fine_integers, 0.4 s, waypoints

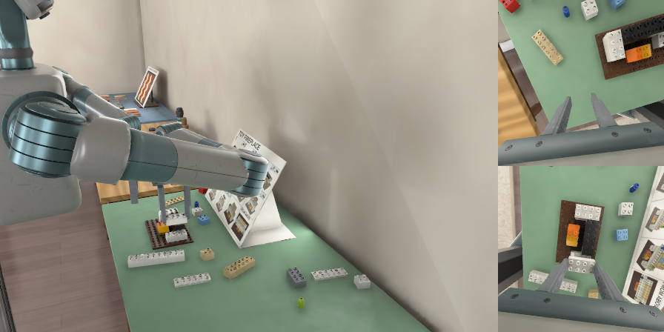R 416 140 87, 0 0 -100, 99 -17 0, 62. L 359 397 67, 0 0 -100, -30 -95 0, 47. Base. Camera 19 -996 675, 47 81 -34, 86 -50 0
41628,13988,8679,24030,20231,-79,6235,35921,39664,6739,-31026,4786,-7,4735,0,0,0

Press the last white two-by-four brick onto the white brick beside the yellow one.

41634,13991,7854,24025,20234,-65,5232,35865,39779,6698,-31019,4724,2,4735,0,0,2
